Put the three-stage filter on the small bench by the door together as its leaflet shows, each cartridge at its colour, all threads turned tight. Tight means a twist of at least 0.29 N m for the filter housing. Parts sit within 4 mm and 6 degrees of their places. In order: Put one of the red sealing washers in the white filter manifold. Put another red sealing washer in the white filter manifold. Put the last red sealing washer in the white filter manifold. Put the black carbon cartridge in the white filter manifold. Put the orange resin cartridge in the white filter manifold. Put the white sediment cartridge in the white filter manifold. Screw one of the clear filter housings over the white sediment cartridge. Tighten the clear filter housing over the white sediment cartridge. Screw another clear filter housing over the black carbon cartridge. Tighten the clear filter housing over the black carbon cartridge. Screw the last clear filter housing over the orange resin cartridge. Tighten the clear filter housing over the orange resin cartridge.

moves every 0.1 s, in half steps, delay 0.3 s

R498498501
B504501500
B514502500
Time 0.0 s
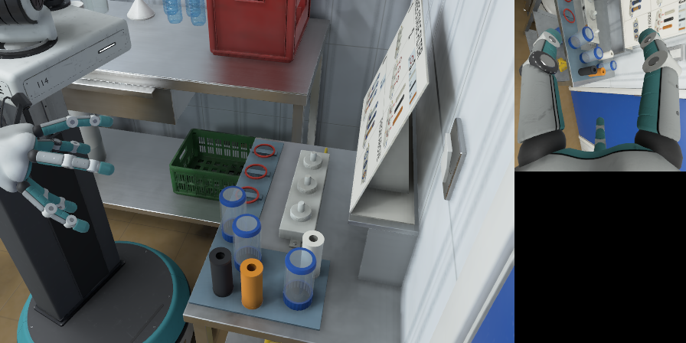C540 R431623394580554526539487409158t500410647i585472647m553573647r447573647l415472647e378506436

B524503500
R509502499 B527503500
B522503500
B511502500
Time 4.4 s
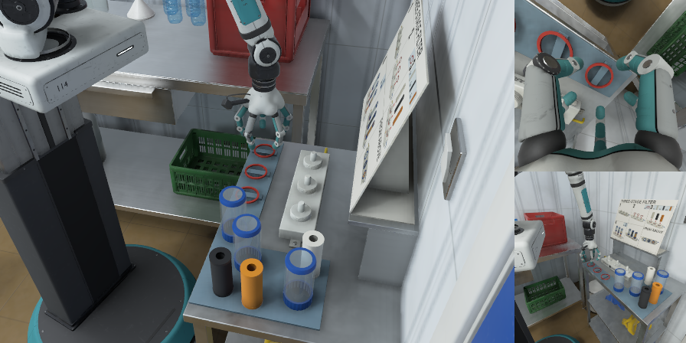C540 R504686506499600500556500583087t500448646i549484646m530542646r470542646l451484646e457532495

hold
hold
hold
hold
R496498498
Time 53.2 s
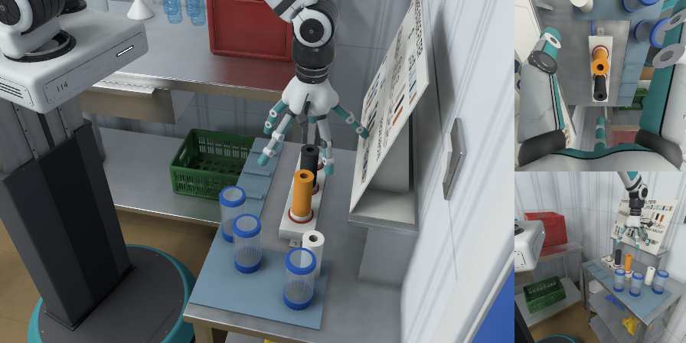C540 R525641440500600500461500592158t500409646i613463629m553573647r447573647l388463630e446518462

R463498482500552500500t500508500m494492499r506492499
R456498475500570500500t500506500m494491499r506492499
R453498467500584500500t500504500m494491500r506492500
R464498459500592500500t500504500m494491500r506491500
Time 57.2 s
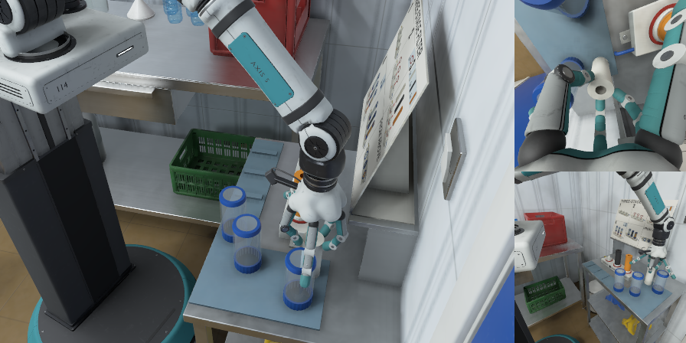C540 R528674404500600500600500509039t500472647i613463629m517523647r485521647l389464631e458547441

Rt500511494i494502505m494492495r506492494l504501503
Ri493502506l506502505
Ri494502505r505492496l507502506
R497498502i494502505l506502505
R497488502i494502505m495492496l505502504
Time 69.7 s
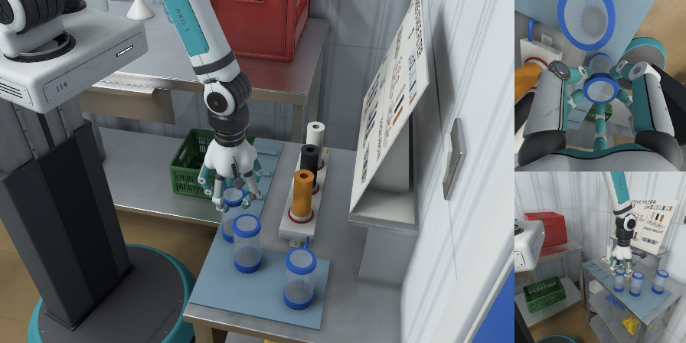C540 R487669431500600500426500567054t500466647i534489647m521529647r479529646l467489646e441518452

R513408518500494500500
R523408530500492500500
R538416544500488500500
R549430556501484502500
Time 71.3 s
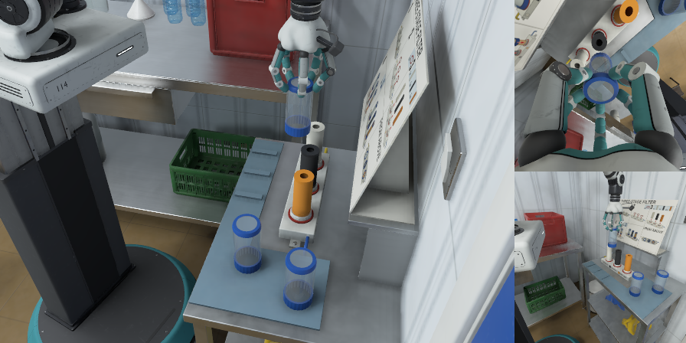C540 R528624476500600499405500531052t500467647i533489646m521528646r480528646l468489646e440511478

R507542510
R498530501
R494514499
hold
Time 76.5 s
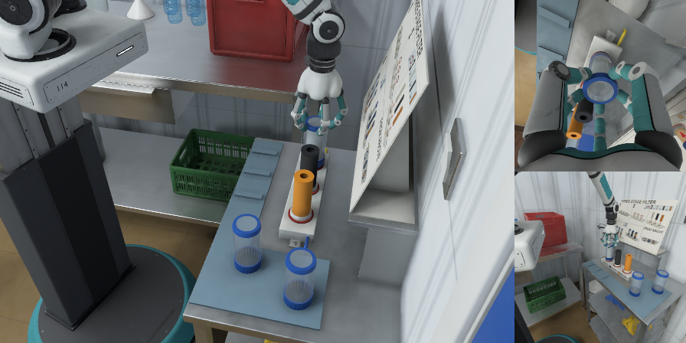C540 R536661486500600500558500418052t500466646i532489646m520528646r479527646l468489646e459531482

R498498497500602500500
R498498497500602500500
R498498497499602498500
R498498497499604498500
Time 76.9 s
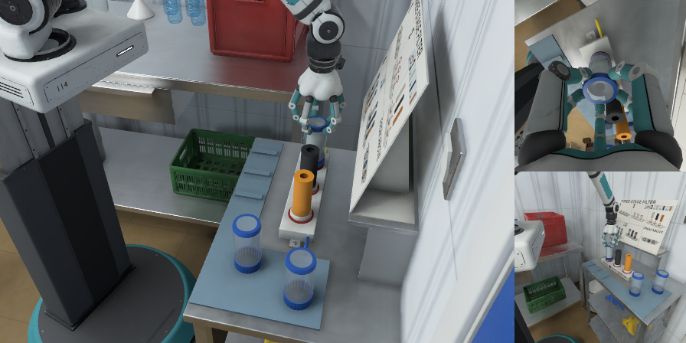C540 R536661486500600500484500401052t500466646i532489646m520528646r479527646l468489646e459532482

R498498497500604500500
R498498497500600500500
R498498497500570500500i488504496m491488494r509488495l514506494
R496498498499530498500
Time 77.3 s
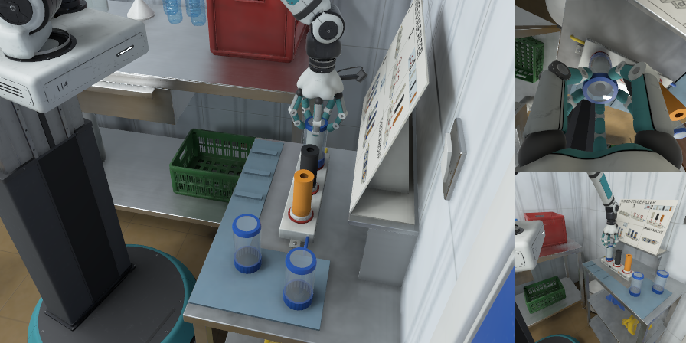C540 R536661486500600500418500442052t500466646i532490646m520528646r479528646l468489646e459532482

hold
hold
R496496498500498500500t500510496i489503496m492489495r508489495l513506495
R496496498500496500500t500504498i495501498m496495498r504495498l506503498
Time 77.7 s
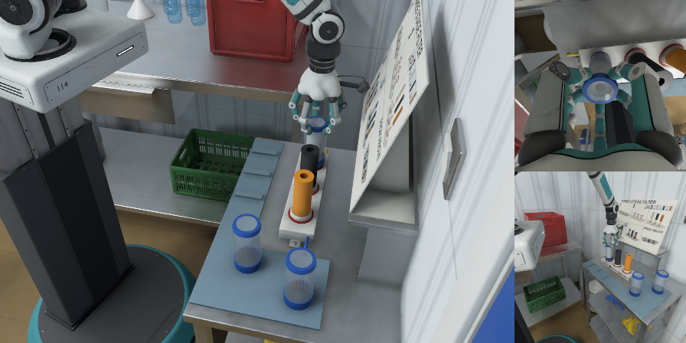C540 R536661486500600500404500471052t500467646i532489646m520528646r479528646l468489646e459531482

R496496498500494500500t500499500i500501500m500500501r500500501l500500501
R496494498500494500500i501500500m501500500r500501500l499500500
R496496498500488500500m501501500r500501500
R497498500500480500500t500500499i501500500r500501499l500500499
R497498500500462500500t500499500i502499500m501502500r499502500l499500500
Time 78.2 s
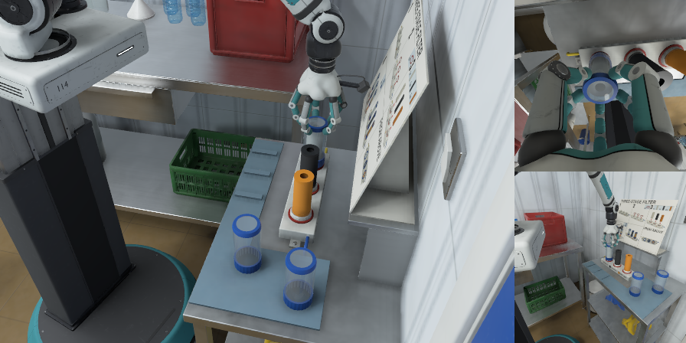C540 R536661486500600500405500469054t500465646i533489646m520528647r479528646l467488647e459531482

R496496501500440500500t500495500i505498500m503504500r497505500l495499500
R496496501500420500500t500494500
R497498500500406500500r498503500l496500500
R499498498502402499500t500498500i502499500
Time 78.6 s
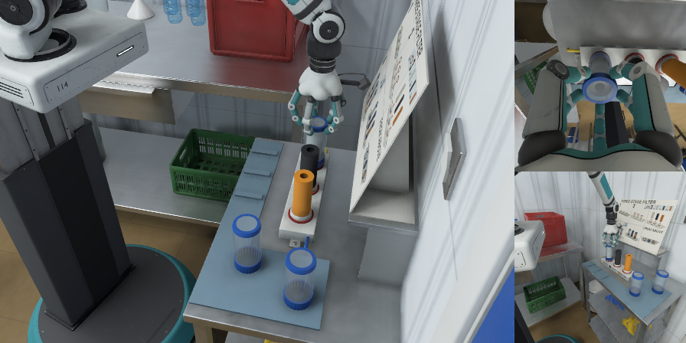C540 R536661486500600500415500448058t500464646i535489646m521530647r478530646l465487647e459531482

R497498500502400499500m501501500
R496498498499398498500
R496498498499398498500
R497498500500400500500
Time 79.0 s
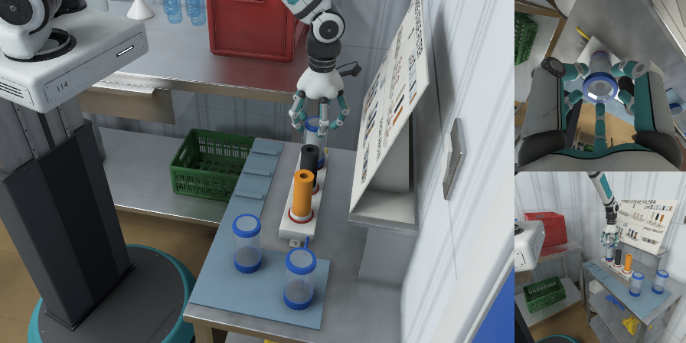C540 R536661486500600500460500408067t500458646i539487646m524533647r475534647l461487647e459531482

R497498500500400500500
R497498500500400500500
R497496500500400500500
R497496500500398500500
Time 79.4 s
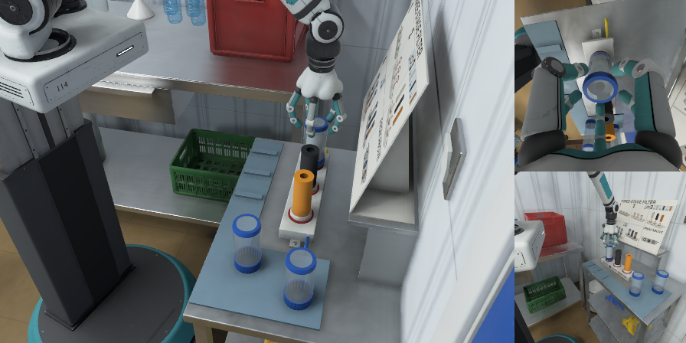C540 R536661486500600500545500411067t500458646i539487646m524534647r475534647l461487647e458531482

R497498500500398500500
R497498500500400500500
R497498500500400500500
R497498500500400500500
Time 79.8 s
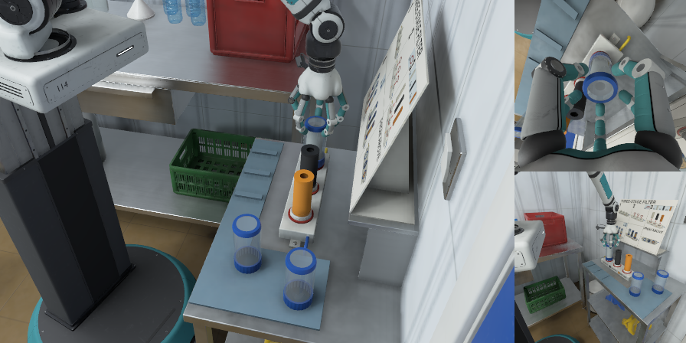C540 R536661486500600500595500468067t500458646i539487646m524534647r475534647l461487647e458531482

R496498498499398498500
R496498498499398498500
R497496500500400500500
R497496500500400500500
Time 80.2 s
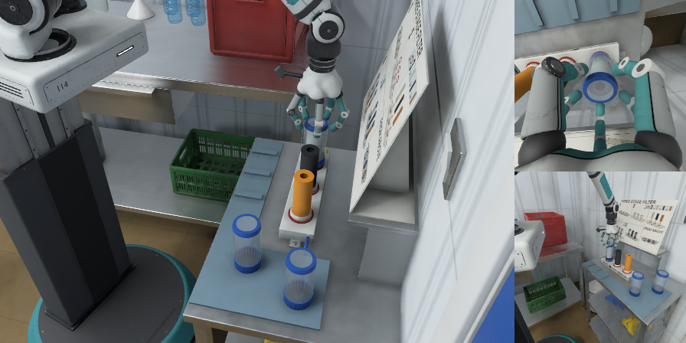C540 R536661486500600500590500543067t500458646i539487646m524534647r475534647l461487647e458531482

R497498500500400500500
R497498500500400500500
R497498500499398498500
R497498500499398498500
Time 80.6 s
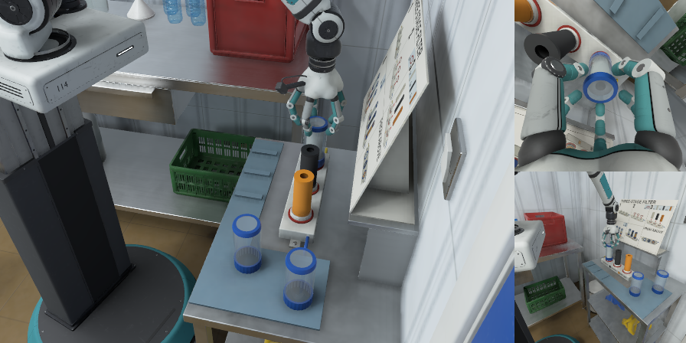C540 R536661486500600500534500594067t500458646i539487646m524534647r475534647l461487647e459531482

R497498500500400500500
R497498500500400500500
R496498498500400500500
R497496500500398500500
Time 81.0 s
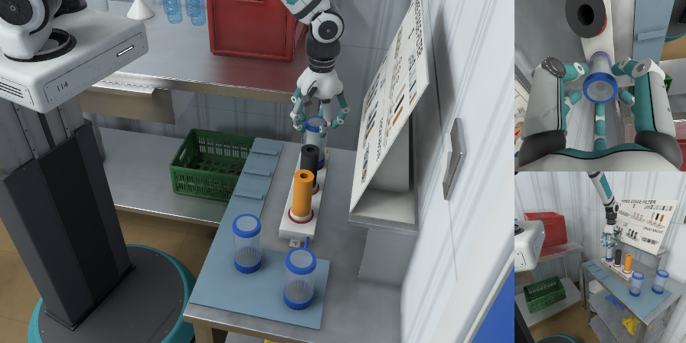C540 R536661486500600500459500591067t500458646i539487646m524534647r475534647l461487647e459531482

R497496500500406500500
R497498500500442500500
hold
hold
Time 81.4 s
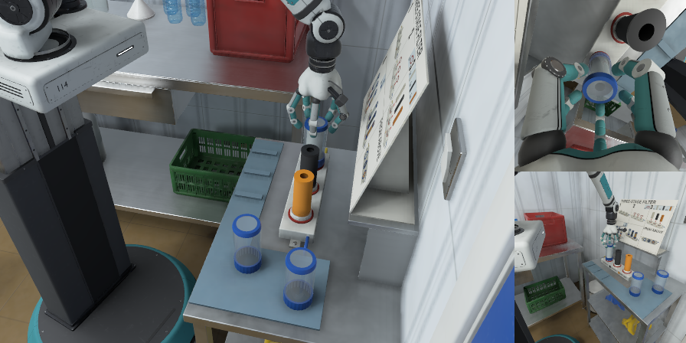C540 R536661486500600500407500537067t500458646i539487646m524534647r475534647l461487647e459531482

hold
Rt500503500i497501500m498497500r502497500l504501500
R497498500499504498500t500506500i494502500m496494500r504495500l507502500
R497498500499510498500t500509500i491503500m494491500r506492500l510503500
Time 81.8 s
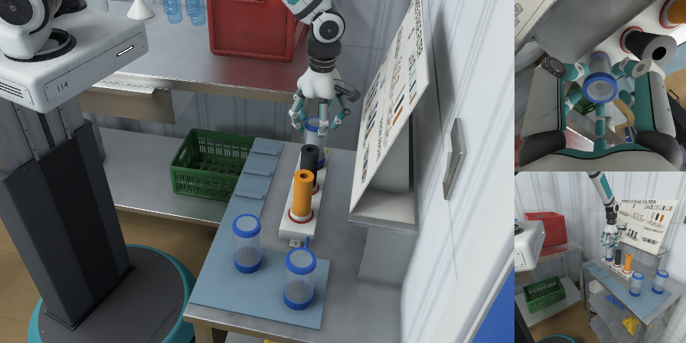C540 R536661486500600500402500521067t500458646i539487646m524534647r475534647l461487647e459531482

R497498500502518499500t500509500i496502500m497495500r503496500l505502500
R496498498502538499500t500504500i496502500m499499499r503496500
R496498498500558500500t500501499i496502498m496495497r502496498l505501498
R497498500500578500500t500505497i491503496m492490495r506491496l511502495
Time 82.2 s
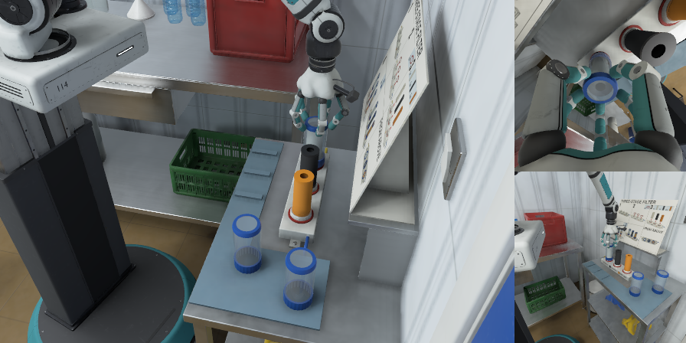C540 R536661486500600500404500528054t500465647i534489647m521529648r479529647l467490647e459531482

R497498500500594500500t500509496i486505494m490486494r509487494l516504493
R497498500500600500500l515504494
R497496500500602500500r508489495
R496496498502602499500m491488495
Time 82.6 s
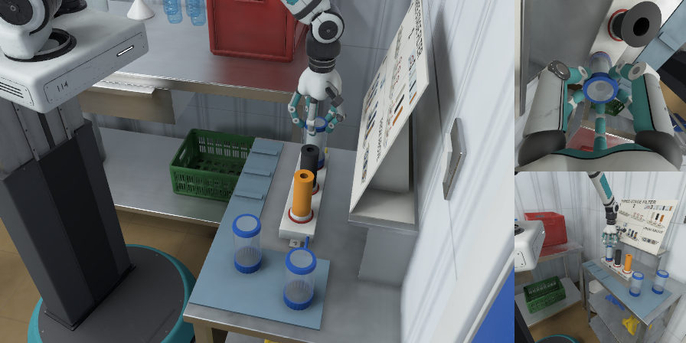C540 R536661486500600500428500569053t500466646i533489646m521528646r480528646l467490647e458531482

R496496498502602499500
R496496498500602500500
R497496500500602500500
R497496500500600500500
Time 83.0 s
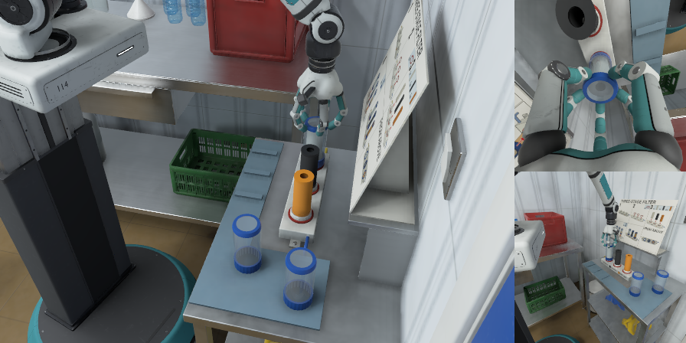C540 R536661486501600500497500600052t500466646i532489646m520528646r480528646l468490646e458531482

R497496500500600500500
R497496500502602499500
R496496498502602499500
R496496498500602500500
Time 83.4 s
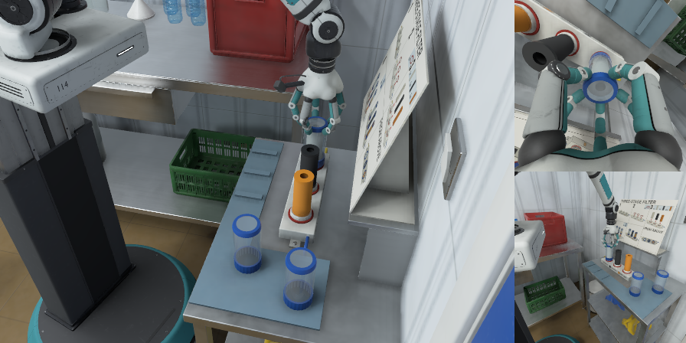C540 R536661486500600500568500573052t500466646i532489646m520528647r480528646l468490646e459531482

R497496500500602500500
R497496500500602500500
R496496498500600500500
R497496500500600500500
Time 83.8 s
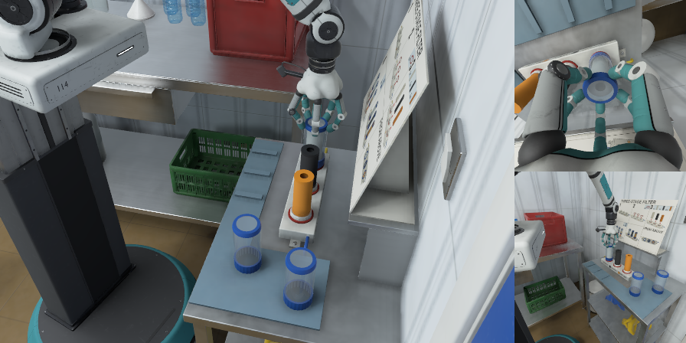C540 R536661486500600500600500495052t500466646i532489646m521528647r480528646l468490646e459531482

R497496500502602499500
R496496498502602499500i487506495
R496496498500602500500
R497496500500602500500
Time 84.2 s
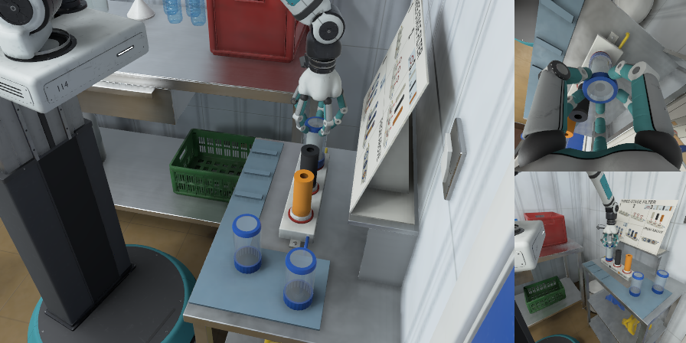C540 R536661486500600500568500426052t500466646i532489646m520528647r480528646l468490646e459531482

R497496500500600500500
R497496500500600500500
R497498500500602500500
R497498500500602500500
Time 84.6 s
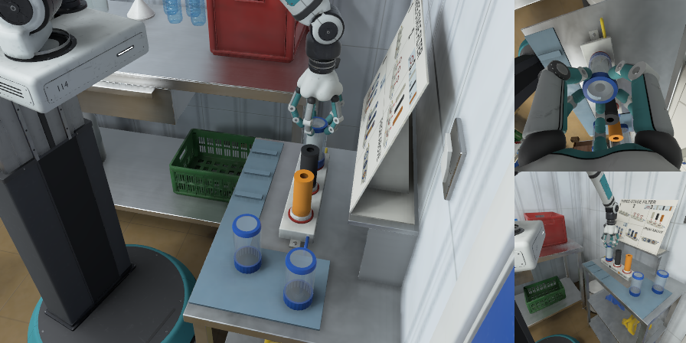C540 R536661486500600500506500400052t500466646i533489646m521528647r480527646l468490646e459531482

R496496498500602500500
R496496498500602500500
R497498500500594500500
R497496500500558500500
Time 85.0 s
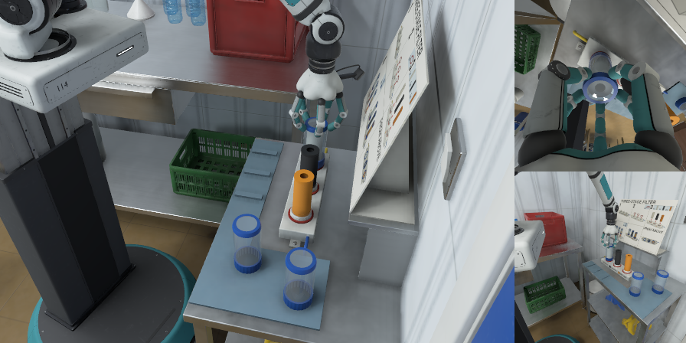C540 R536661486500600500427500431052t500466646i533489646m520528647r480527646l468490646e459532482

R496496498500520500500
hold
hold
Rt500505499i494504498m495494498r504494498l507502498
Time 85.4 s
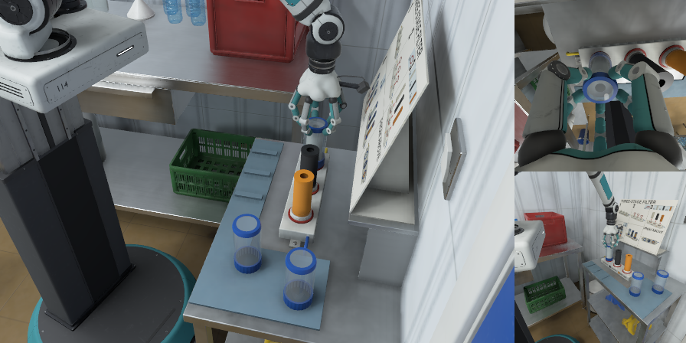C540 R536662486500600500404500470052t500466646i533489646m520528647r480527646l468489646e459532482

R497496500500498500500t500501500i499500500m500499500r501500500l500501500
R497496500500496500500t500499500i501500500m501500500r500501500l499500500
R497498500500494500500m501500500r500501500
R497498500500488500500t500499500i501500500m501500500
R497498500500480500500t500499500m501501500r500501500l499500500
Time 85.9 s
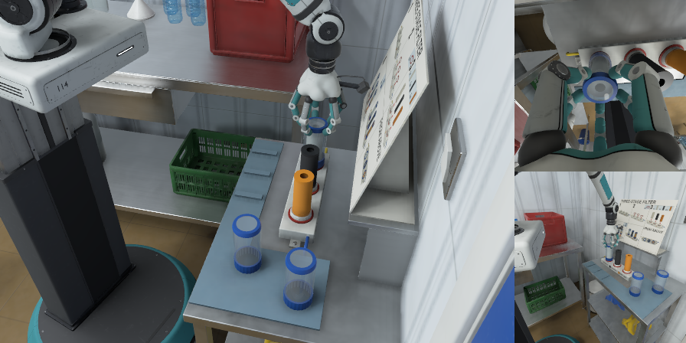C540 R536661486500600500405500469054t500465646i533489647m521528647r479528647l467489647e459532482

R496498498502462499500t500495500i505498500m503504500r497504500l495499500
R496498498502442499500t500495500m504505499r496506499l493498499
R497496500500422500500i504499500m503504499r497504499l495499499
R497498500499406498500m501502500r499502500l498499500
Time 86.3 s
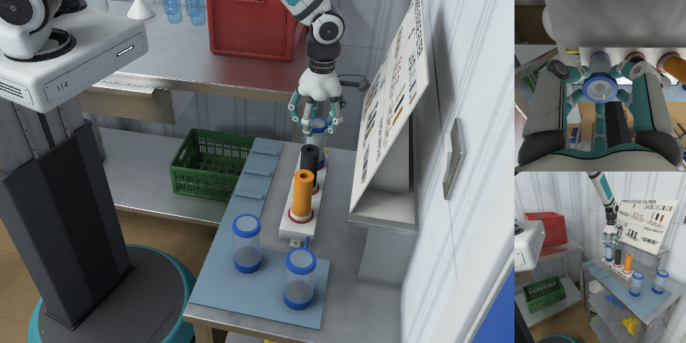C540 R536662486500600500412500453058t500463646i535488647m522530647r478530647l465489647e459532482

R497498500499400498500
R497498500500400500500
R497496500500400500500
R497498500500400500500
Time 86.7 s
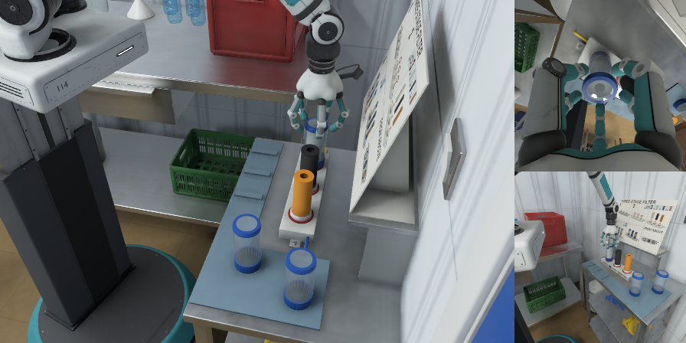C540 R536662486501600500452500412067t500459646i539487647m525534647r475534646l460487646e459531482

R497498500500400500500
R497498500500398500500
R496498498500398500500
R496498498500400500500
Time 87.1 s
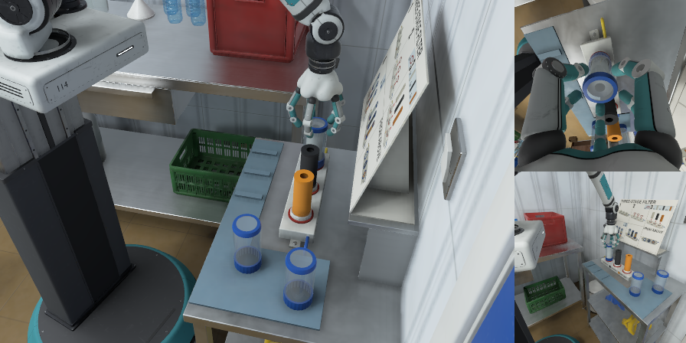C540 R536661486500600500527500404067t500459646i539487647m525534647r476534647l460487647e459531482

R497496500500400500500
R497496500500400500500
R497498500500400500500
R497498500500400500500
